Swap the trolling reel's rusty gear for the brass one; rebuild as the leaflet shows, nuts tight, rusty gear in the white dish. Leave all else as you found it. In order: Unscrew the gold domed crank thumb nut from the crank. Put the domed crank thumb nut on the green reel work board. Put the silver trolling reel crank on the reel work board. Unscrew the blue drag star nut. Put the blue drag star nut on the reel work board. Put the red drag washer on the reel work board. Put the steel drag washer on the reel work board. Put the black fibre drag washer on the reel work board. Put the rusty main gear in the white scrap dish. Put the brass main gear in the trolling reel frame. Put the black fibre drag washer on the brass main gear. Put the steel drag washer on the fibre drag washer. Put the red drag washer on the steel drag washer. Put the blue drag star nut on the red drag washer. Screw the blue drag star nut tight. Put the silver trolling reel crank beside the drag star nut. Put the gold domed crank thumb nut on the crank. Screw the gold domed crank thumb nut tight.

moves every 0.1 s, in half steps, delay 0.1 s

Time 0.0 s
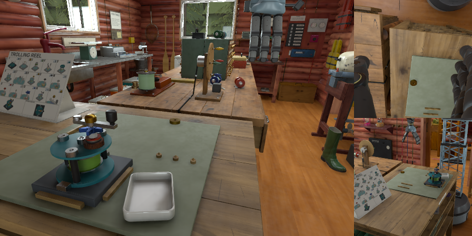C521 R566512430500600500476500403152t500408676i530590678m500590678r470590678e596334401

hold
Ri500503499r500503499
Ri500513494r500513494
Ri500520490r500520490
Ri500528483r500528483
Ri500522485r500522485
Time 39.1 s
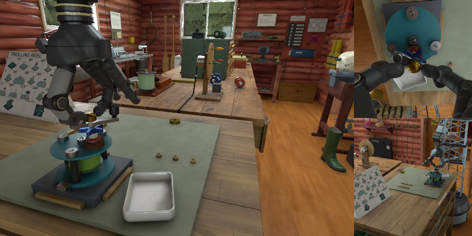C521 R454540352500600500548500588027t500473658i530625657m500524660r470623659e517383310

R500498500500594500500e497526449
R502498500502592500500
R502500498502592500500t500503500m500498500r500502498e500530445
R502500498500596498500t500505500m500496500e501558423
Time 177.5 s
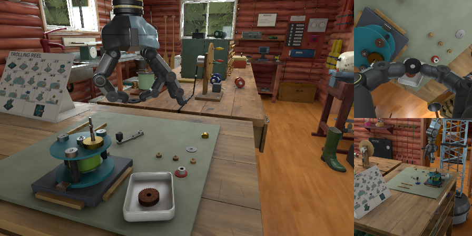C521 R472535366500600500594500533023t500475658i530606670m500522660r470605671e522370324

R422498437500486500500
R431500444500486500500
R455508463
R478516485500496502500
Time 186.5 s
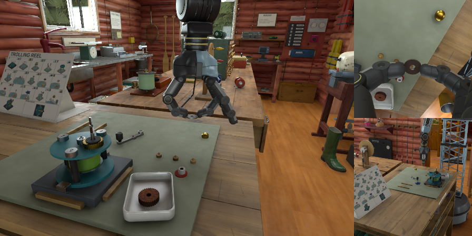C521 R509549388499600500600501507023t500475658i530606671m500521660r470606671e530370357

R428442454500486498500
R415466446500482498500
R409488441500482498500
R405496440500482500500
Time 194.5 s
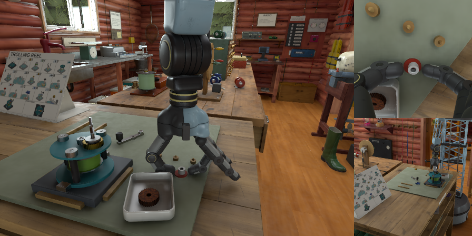C521 R502578359500600500600500507029t500473658i530622659m500525660r470622659e519395343

Rt500504500m500495500r500503497
Rt500504500m500495500
Rt500499500m500499500r500503497
Rt500501499i500500499m500497498r500500499
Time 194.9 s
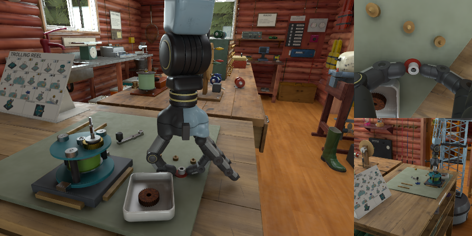C521 R502578359500600500600500507022t500476658i530621660m500521660r470621660e519395343

Ri500497502m500497498r500497502
Rt500503499i500496503m500496499r500497503
Ri500498502m500496499r500498501
hold
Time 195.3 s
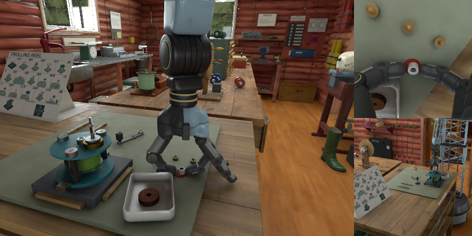C521 R502578359500600500600500507021t500476658i530614666m500520660r470615666e519395343

Ri500501499r500499501
Rr500494504
R500500500
R500494500i500497502r500499500
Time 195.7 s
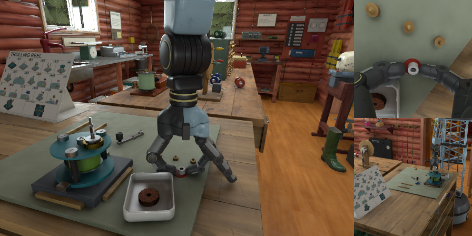C521 R502578359500600500600500507021t500476658i530614666m500520660r470615666e519395343

R500486500
R500468500
R502450500i500497502
R502426500e510432485
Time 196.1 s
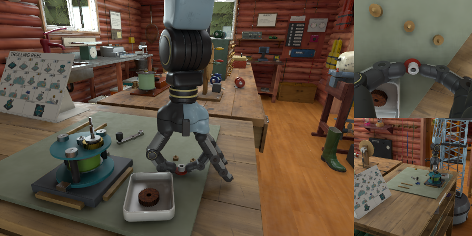C521 R502575359500600500600500507021t500476658i530611668m500520660r470607671e519392342

R500410500e514416474
R496400499e517410464
R492398497e519414452
R476402497500494498500e515426435
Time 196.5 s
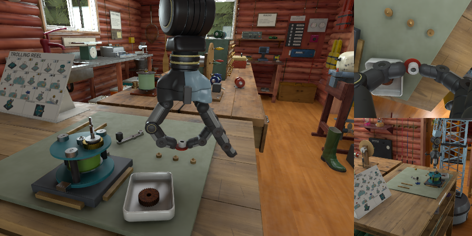C521 R502557359499600500600501507021t500476658i530609669m500520660r470607671e522375338

R458412494500490498500e510442427
R433432491500484498500e502470426
R413454488500480498500
R401476488500478498500
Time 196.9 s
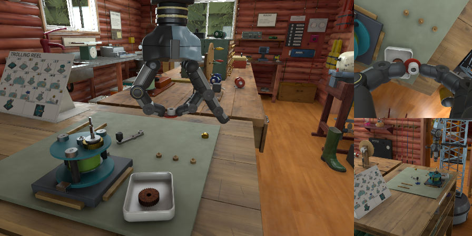C521 R493538358499600500599501513021t500476658i530609669m500520660r470608670e525362326

R397490488502478500500
R399498488502476500500
R399498486500476502500
R405498489500478502500
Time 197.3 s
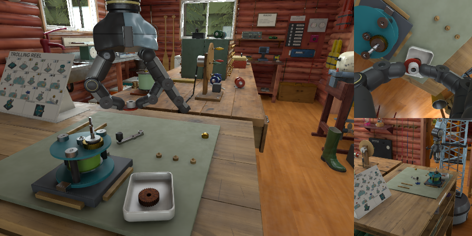C521 R472535355501600500595499530021t500476658i530609669m500520660r470608670e522369315

R419500491500482502500
R449508493500488502500
R476516497
R494514501
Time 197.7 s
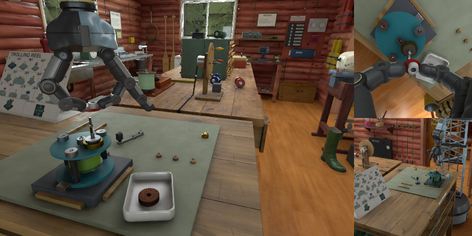C521 R456535353500600500591500542021t500476658i530609669m500520660r470608670e519378313

hold
hold
hold
hold
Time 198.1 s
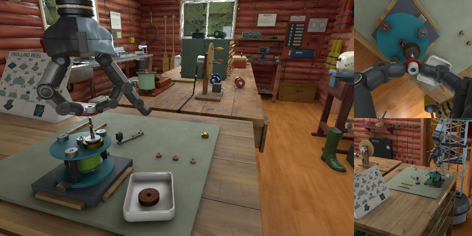C521 R454537353500600500590500543021t500476658i530609669m500520660r470608670e518379313

R498506500
R498514498
R498520498
R500524500
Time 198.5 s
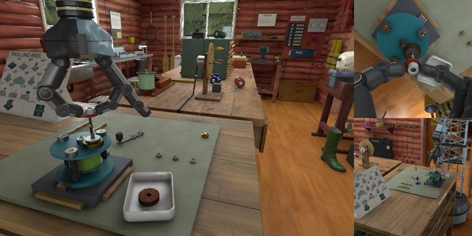C521 R454538353500600500591500542021t500476658i530609669m500520660r470608670e518381313

R502530500
R502536500
R500536500
R500536500
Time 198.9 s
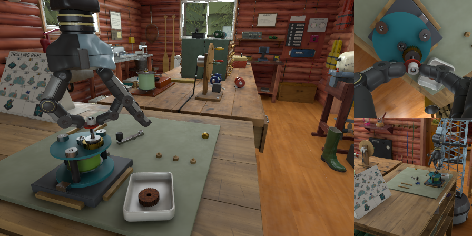C521 R454544352500600500591500542021t500476658i530609669m500520660r470608670e517386314

R498528500
R500518500
hold
R500502500
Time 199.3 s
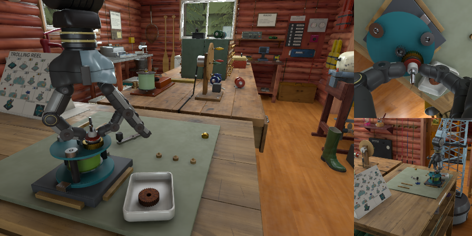C521 R454551352500600500591500542021t500476658i530609669m500520660r470608670e516391315

hold
hold
Rt500502499i500499500m500497498r500505497
Rt500501500m500499500r500502499
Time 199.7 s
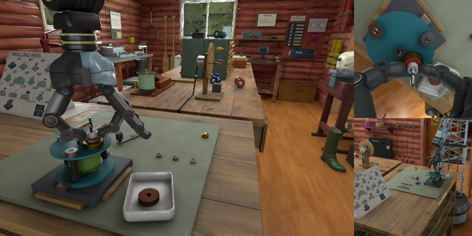C521 R454551352500600500591500542021t500476658i530609669m500520660r470608670e516391315

Rt500499500i500501500m500501500r500499500
Rr500498501
Rt500498500m500502500r500498501
Rt500497500i500503498m500504500r500505497
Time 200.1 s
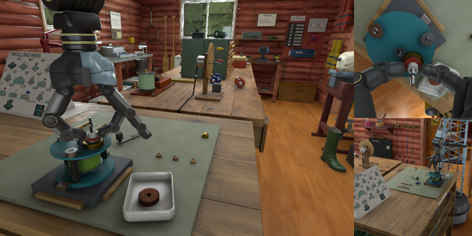C521 R454551352500600500591500542022t500475658i530611669m500521660r470607670e516391315

Rt500496500i500509493m500505500r500511492
Rt500497500r500513490
Ri500509493r500507495
Ri500509492r500505496
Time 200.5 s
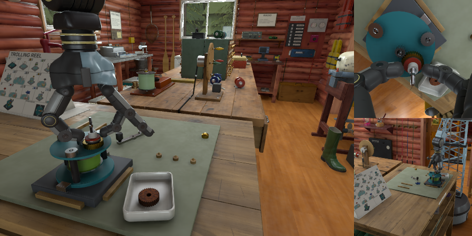C521 R454551352500600500591500542029t500472658i530615665m500525660r470615665e516391315

R500498500i500505496r500505495
R500486500i500504496r500505495
R502472500r500504496
R502452500i500502498r500505496
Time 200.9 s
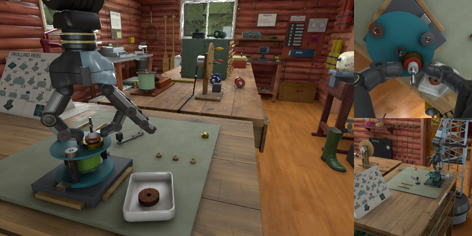C521 R454551352500600500591500542031t500471658i530623659m500526660r470620661e516390315

R502438500500498498500
R495434505500490500500r500505496
R496444512500478500500
R493468521500458498500
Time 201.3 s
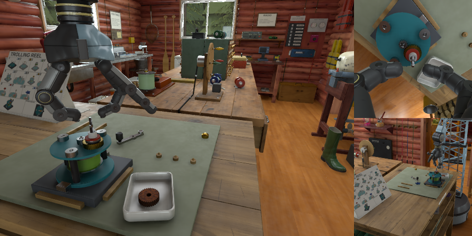C521 R454538353499600500589500545031t500471658i530625657m500526660r470624658e518380314

R488490529500440498500
R485504532500434500500r500502498
R485504532500434500500
R487504533500432500500
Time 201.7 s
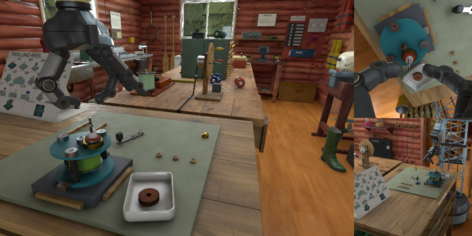C521 R452534357500600500570500572031t500471658i530625657m500526660r470623659e519378321

R488504531500432500500
R485504532500434500500
R485502532500434500500
R487502533498434500500
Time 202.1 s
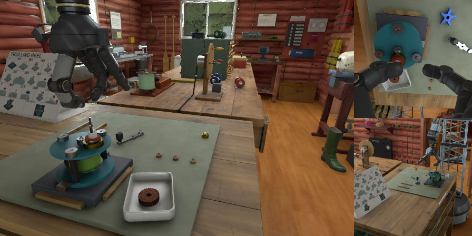C521 R449535364500600500527500596031t500471658i530625657m500526660r470623659e519380331

R488502531498434500500
R487504533500434500500
R486504530500434500500
R488504531500434500500
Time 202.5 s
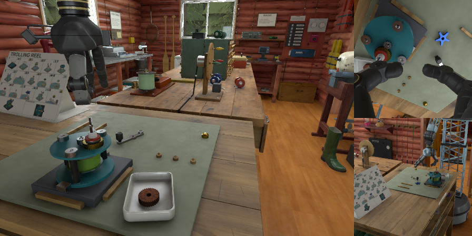C521 R446536371500600500472500596031t500471658i530625657m500526660r470623659e520384341

R487502533500432502500
R487502533500432502500
R488504531500434500500
R486504530500434500500
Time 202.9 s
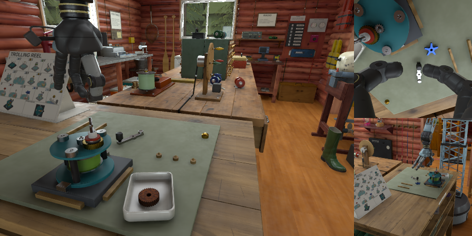C521 R443537377500600500433500574031t500471658i530625657m500526660r470623659e522387351

R487504533500434500500
R487504533500434500500
R487504533500434500500
R485508532500434500500
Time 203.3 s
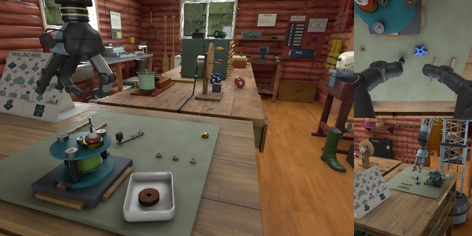C521 R440538384500600500406500534031t500471658i530625657m500526660r470623659e524393359

R488516531500434500500
R488528531500434500500
R488542531500436500500
R488566527500442500500
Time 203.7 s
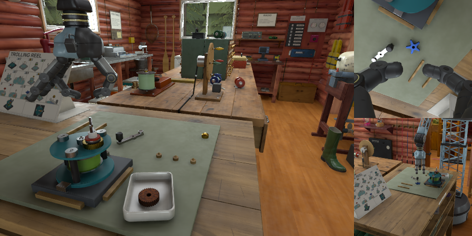C521 R437541391500600500402500479031t500471658i530625657m500526660r470623659e526402366

R489586521500452500500
R494594513500472500500
R499588506502490502500
R500566500
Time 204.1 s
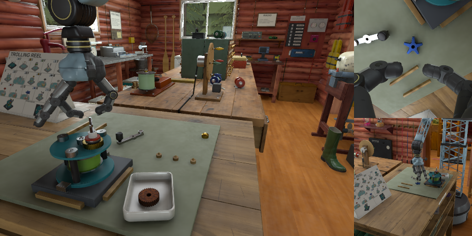C521 R435557396501600499415500447031t500471658i530625657m500526660r470623659e527424367

R500540500
R498518500
hold
hold
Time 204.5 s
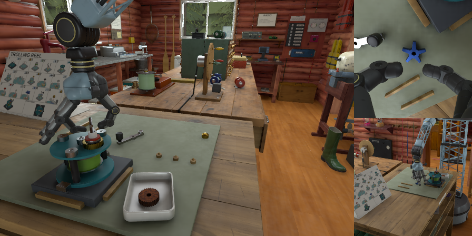C521 R435567396500600500416500446031t500471658i530625657m500526660r470623659e527436365

hold
hold
R500510498
R501522496500498500500
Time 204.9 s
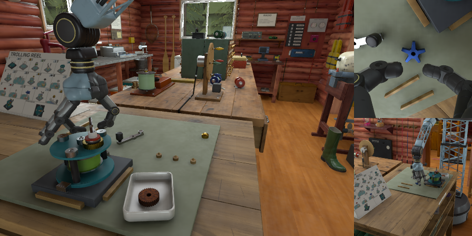C521 R435567396500600500415500447031t500471658i530625657m500526660r470623659e527435365

R501534496
R500536498
R500532498
R500522500
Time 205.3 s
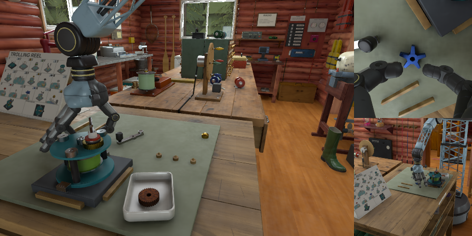C521 R435572395500600500416500446031t500471658i530625657m500526660r470623659e528444363

R500512500
hold
hold
Rt500502500m500498500r500502498
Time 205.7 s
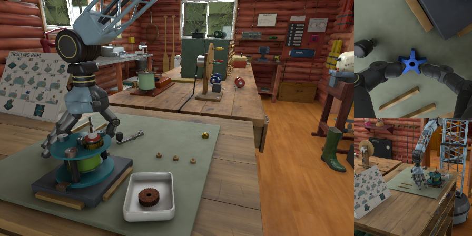C521 R435577395500600500416500446031t500471658i530625657m500526660r470623659e529449361

Rt500505500m500495500
Rt500505500m500495500
Rt500504500m500495500
Rt500503500m500495500
Rt500499500m500495500
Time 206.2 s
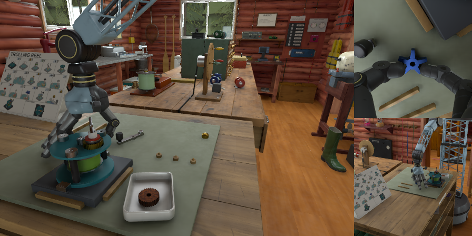C521 R435576395500600500416500446022t500476658i530625657m500521660r470622660e529449361

Rt500500499m500497499
Rt500503497i500495505m500493496r500499500
Rt500507496i500493506m500489494r500496503
Rt500509496i500493506m500488493r500493506
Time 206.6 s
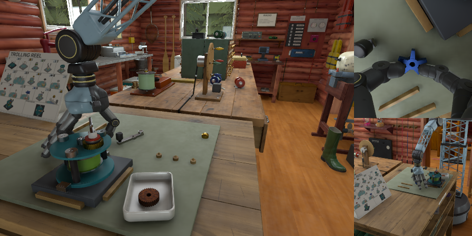C521 R435576395500600500416500446021t500475658i530624657m500519661r470621660e529449361

R500500500t500511495i500492506m500485492r500494504
Ri500492506r500495503
Ri500492506r500496503
Rt500511495i500492505m500484492r500492505
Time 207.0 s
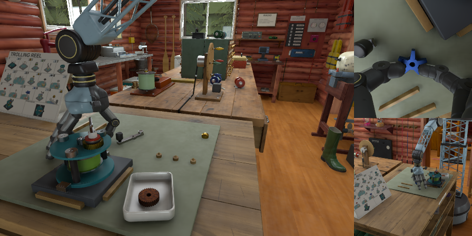C521 R435576395500600500416500446020t500475658i530614665m500519660r470612667e529449361

Ri500492505
R502500500t500512494i500492505r500496503
R504496503i500492505m500483491r500494503
R504486503
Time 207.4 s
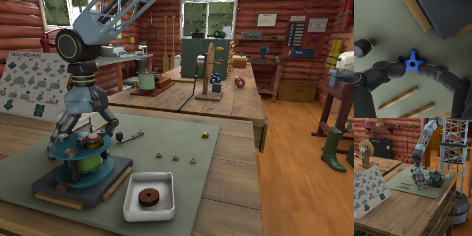C521 R435576395499600500416499446020t500476659i530609669m500519661r470609670e529448362

R502466500r500499500
R502442500
R500416500i500497501r500508495e491400533
R500400498
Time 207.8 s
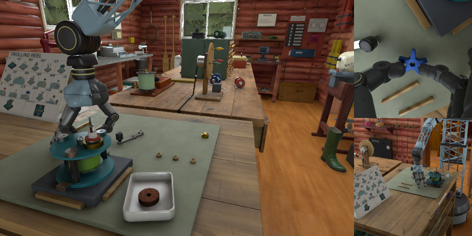C521 R435570395499600500416499446020t500476659i530602674m500519661r470600675e527437365

R501392492
R506392483i500496502
R516404458
R525420437
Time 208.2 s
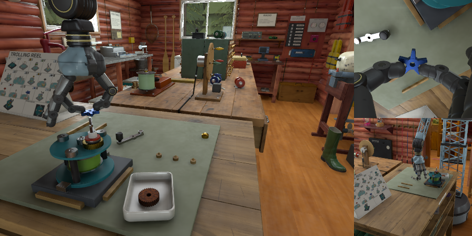C521 R436551394499600500416500446020t500476659i530599674m500519661r470603673e527411370

R534448416
R538470404
R540486399
R540490401
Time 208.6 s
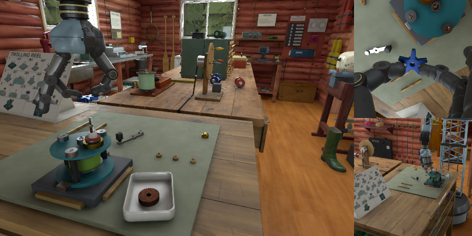C521 R441537380499600500416499446020t500476659i530596676m500519661r470603673e527389365

R540494405
R534496416
R524502441
R515506468
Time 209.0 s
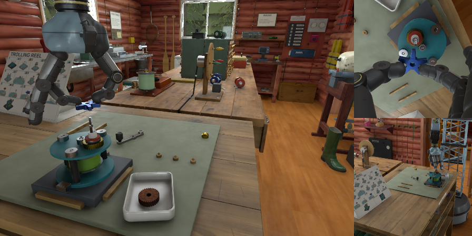C521 R450535360500600500416500446020t500476659i530596676m500519661r470603673e526377355

R504506486
hold
R500500500498498500500
hold
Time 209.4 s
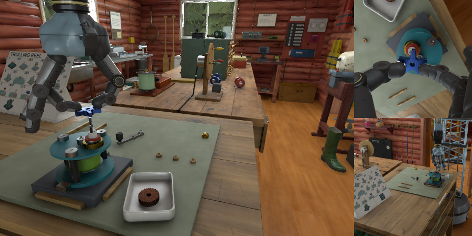C521 R452536353500600500416500446020t500476659i530596676m500519661r470603673e526377352

hold
R502506500
R504514501
R504520503
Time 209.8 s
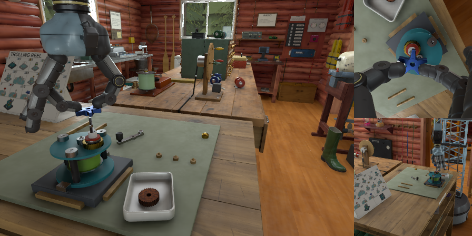C521 R452536353500600500416500445020t500476659i530596676m500519661r470603673e526377353

R502524502
R500528500
R498528498
R498524500
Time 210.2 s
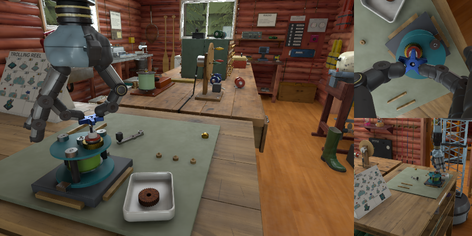C521 R453541354500600499416500445020t500476659i530596676m500519661r470604673e525381354

R502518500500506500500
R504508501500534500500
R504504501500564500500
R506504501500580500500
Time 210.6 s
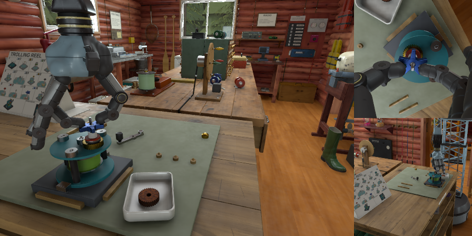C521 R453544354500600499411500454020t500476658i530596676m500519661r470604673e524384352

R506504501500582500500
R506504501500582500500
R506504499500582500500
R506504499502582500500
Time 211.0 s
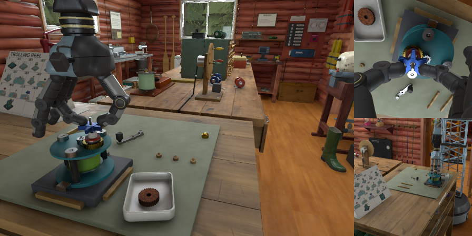C521 R454544354500600499401500510020t500476658i530596676m500519661r470604673e522382345

R506504497502582500500
R506504497500582500500
R506504497500578500500t500508496i500499500m500487493r500503498
R504502499500550500500t500503499m500495498r500501499
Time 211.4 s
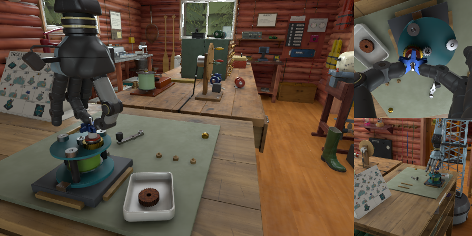C521 R455545354500600500424500565020t500476658i530596676m500520661r470604673e520381337

Rt500499500i500501500m500500501r500501500
R502500502i500501500m500501500
R499500504t500498500
R499498506t500498500m500502500
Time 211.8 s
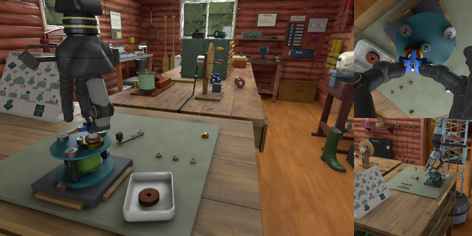C521 R455545354500600500440500580021t500475658i530596676m500520661r470603674e520381334

R497498506t500497500i500503498m500504500r500502499
R497498506t500493500i500512493m500508500r500509494
R497498506t500490500i500517490m500510499r500513491
R497498506t500486501i500518488m500511499r500508494
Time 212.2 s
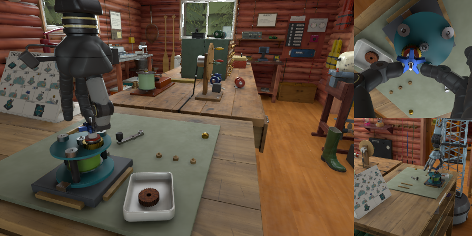C521 R455544354500600500439500580027t500472659i530597675m500522661r470605672e520381334

R497498504t500489506i500516489m500511504r500512491
R497498504t500490511i500512491m500511510r500510492
R497498504t500491515i500508494m500511514r500508493
R497498506t500491512m500510513r500504496
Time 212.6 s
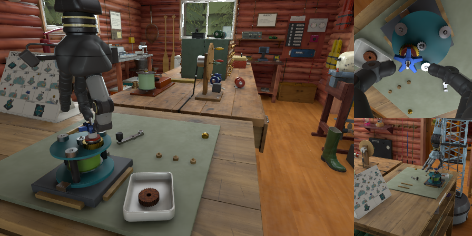C521 R454544356500600500439500580056t500458664i530621660m500538665r470620661e520381335

R497498506t500495507r500503497
R497498506i500501499r500505496
R497500504r500503497
R497500506r500503497
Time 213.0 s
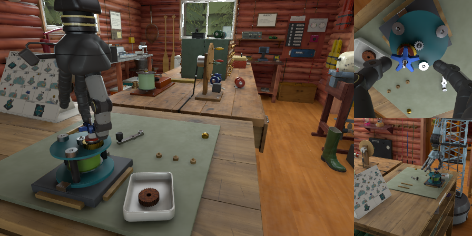C521 R453544357500600500439500580076t500449676i530624658m500548678r470622660e520382336

R497498506
R497498506
R497498506
hold
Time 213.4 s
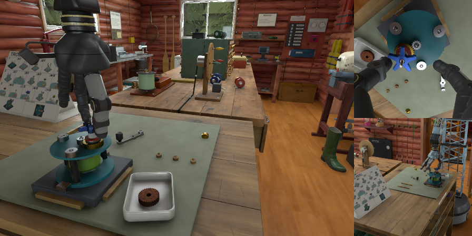C521 R453543358500600500439500580075t500450676i530624657m500548678r470624657e520382336

hold
hold
R484500484500494500500
R468500471500486500500
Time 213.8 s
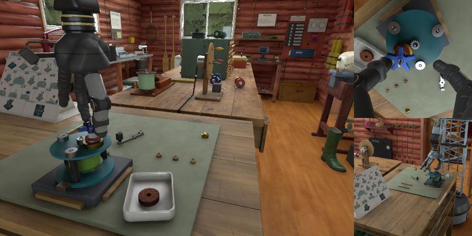C521 R452543358500600500439500579074t500450676i530624657m500548678r470624657e520382337

R453500475500482500500
R447498491500482500500
R450498509500484500500
R457500520500484500500
